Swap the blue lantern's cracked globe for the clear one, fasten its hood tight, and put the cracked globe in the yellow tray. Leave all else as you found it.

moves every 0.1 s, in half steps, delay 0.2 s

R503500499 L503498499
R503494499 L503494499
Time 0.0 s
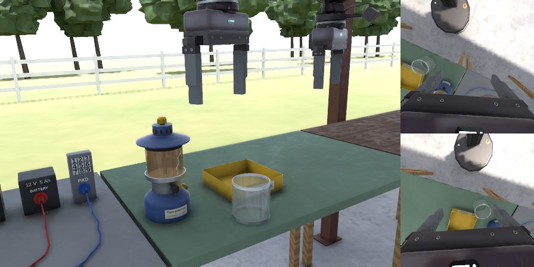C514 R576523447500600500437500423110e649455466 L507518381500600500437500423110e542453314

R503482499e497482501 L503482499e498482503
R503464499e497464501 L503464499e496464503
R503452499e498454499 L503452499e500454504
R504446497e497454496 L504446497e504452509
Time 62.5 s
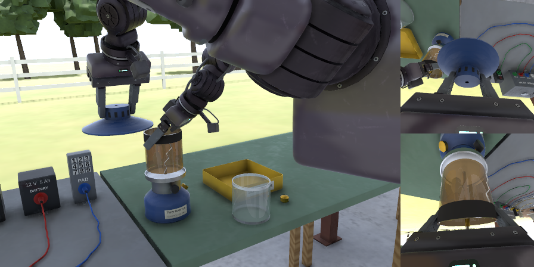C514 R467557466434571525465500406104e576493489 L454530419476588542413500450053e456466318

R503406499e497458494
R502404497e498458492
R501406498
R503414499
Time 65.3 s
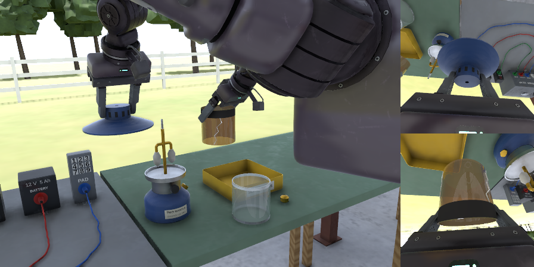C514 R510551498449571549431499428104e614490489 L454530419476588542413500450053e456466318

R560574540501516498500
R552576534500512500500
R541576525500510500500
R528572516500508500500
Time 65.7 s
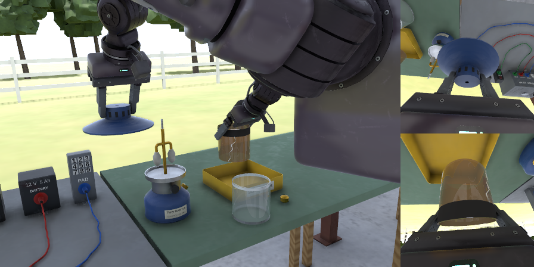C514 R523569507456571555422500437104e625496486 L454530419476588542413500450053e456466318

R515568506
R505558498e480510507
R502548497e475504511
R499532497502500501500
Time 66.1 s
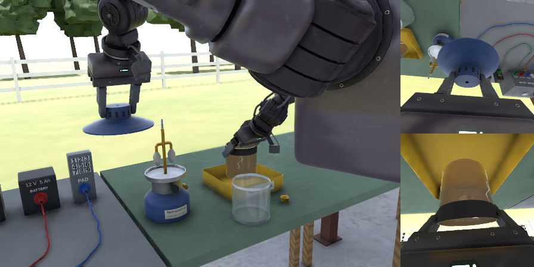C514 R528585511458571557419500441104e628500484 L454530419476588541413500450053e456466318

R500520496
R501512494
R502506497
hold
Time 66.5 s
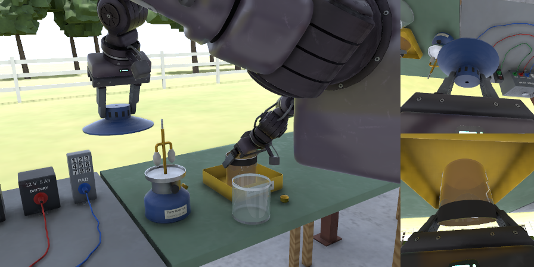C514 R528592511458570557419500441104e624501486 L454530419476588541413500450053e456466318

hold
hold
R500500496500500500510
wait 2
R501500498
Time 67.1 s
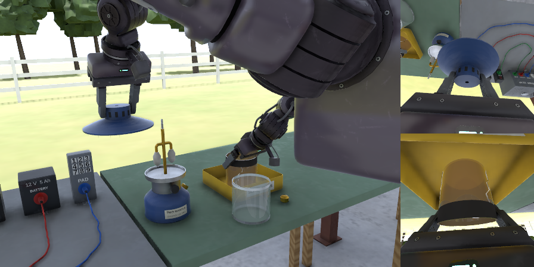C514 R528593511458570557419500441104e624501486 L454530419476588542413500450053e456466318

R502496497
R507490492
R512478484
R519468474
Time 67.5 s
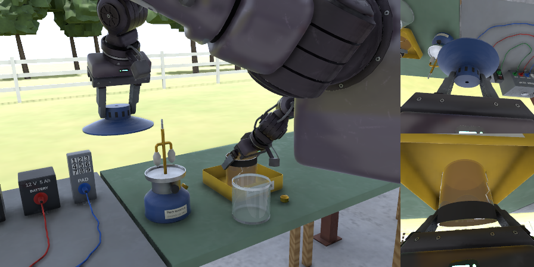C514 R528593511458571557419500441110e624501486 L454530419476588542413500450053e456466318

R523460467
R528452463
R527454460500496500500
R523462458500490500500
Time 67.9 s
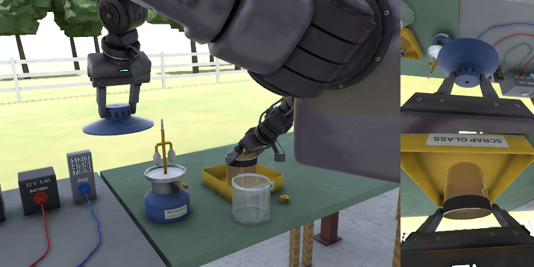C514 R531587506458571557419500441110e630500483 L454530419476588542413500450053e456466318

R516472459500482500500
R511484460500474500500
R508492461500468500500
R505494462500466500500
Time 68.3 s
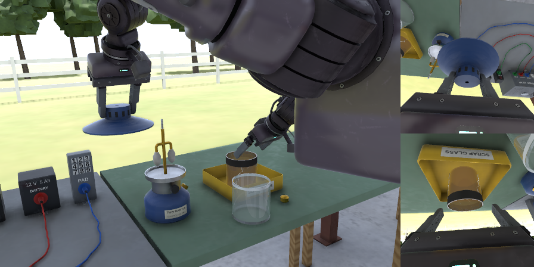C514 R536579497454571554424500435110e641499476 L454530419476588542413500450053e456466318

R504496461502464501500
R505498459502462501500
R506498460500464500500
R506496460499464502500e523498472
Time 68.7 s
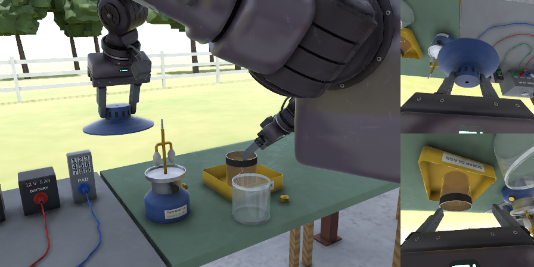C514 R537577489442570541443500418110e649497469 L454530419476588542413500450053e456466318

R505496459500462500500e519500478
R506496457500462500500
R507498458500464500500
R509498459498464499500
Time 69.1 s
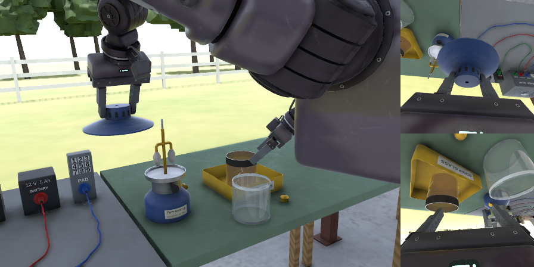C514 R538577481433570523468500405110e655496462 L454530419476588542413500450053e456466318

R506496460498464499500
R508496461500464500500
R509498459500464500500
R510498457500464500500
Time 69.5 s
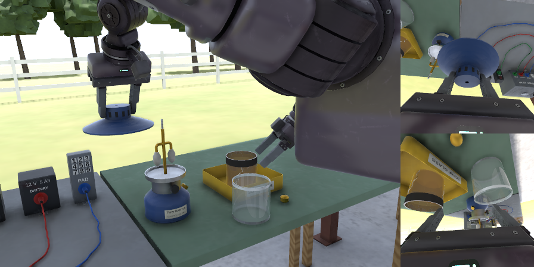C514 R540577472429571503496500400110e657495460 L454530419476588542413500450053e456466318

R508496461500466500500
R508496465500470500500
R506498473500476500500
R506498481500484500500
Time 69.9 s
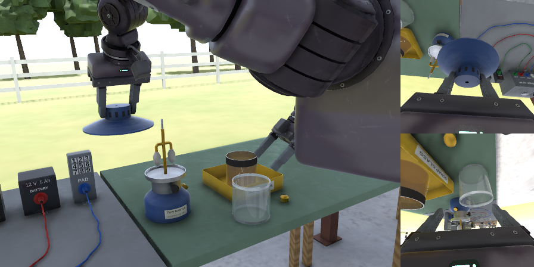C514 R542576464431571484523500403110e656494461 L454530419476588542413500450053e456466318

R504498489500490500500
hold
hold
hold
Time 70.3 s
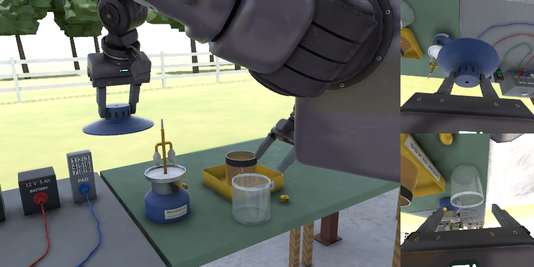C514 R543576460434571475535500406110e655494462 L454530419476588542413500450053e456466318

hold
hold
R500498496
hold
R499498497
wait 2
R496506495
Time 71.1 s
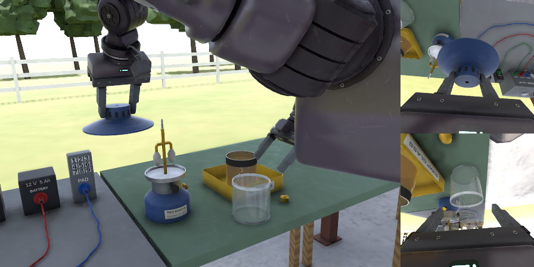C514 R542576460434571474536500407110e655494462 L454530419476588542413500450053e456466318

R488514493
R478524490
R470532488
R465538485
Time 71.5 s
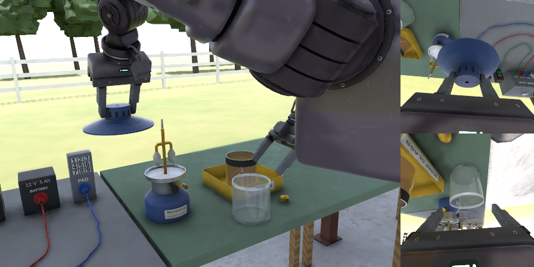C514 R541578459434570474536500407110e654495464 L454530419476588542413500450053e456466318

R461540483
R466536483
R470532483
R475528488
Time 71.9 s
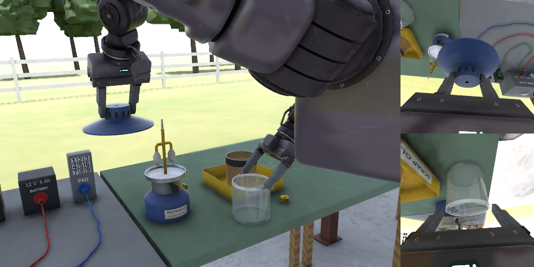C514 R533586457434571474536500407110e644498474 L454530419476588541413500450053e456466318

R478522490
R486514492
R492508493
hold
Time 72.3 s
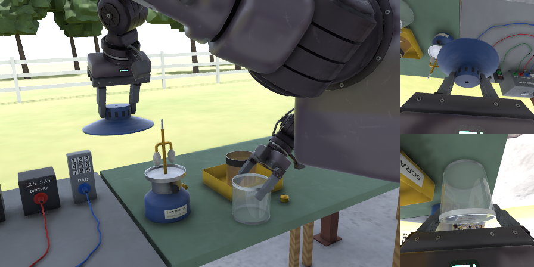C514 R527593454434571474536500407110e635501480 L454530419476588542413500450053e456466318

hold
R501498498500500500488
hold
hold
hold
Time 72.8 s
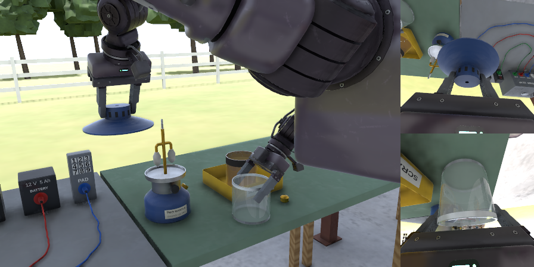C514 R526594454434571474536500407110e634502481 L454530419476588542413500450053e456466318

hold
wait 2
R501490498
R501480498
R499466497
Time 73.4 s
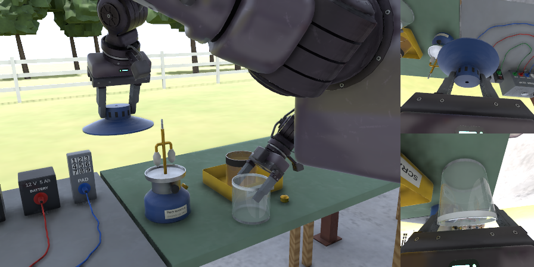C514 R526594454434571474536499407103e634502481 L454530419476588542413500450053e456466318

R501454498
R502446497
R502448497
R501462498
